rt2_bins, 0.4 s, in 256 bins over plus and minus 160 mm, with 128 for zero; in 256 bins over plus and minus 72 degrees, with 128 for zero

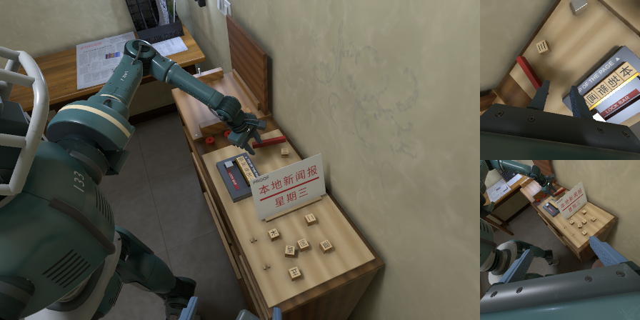R 429 -96 1230, -10 76 -64, 99 5 -10, 110. L 358 528 925, 32 18 -93, -43 -85 -31, 40. Base. Camera 497 -215 1697, -18 65 -74, 98 17 -8

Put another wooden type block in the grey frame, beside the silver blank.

0 128 128 128 128 128 128 0 181 149 119 99 119 170 163 128 128 128
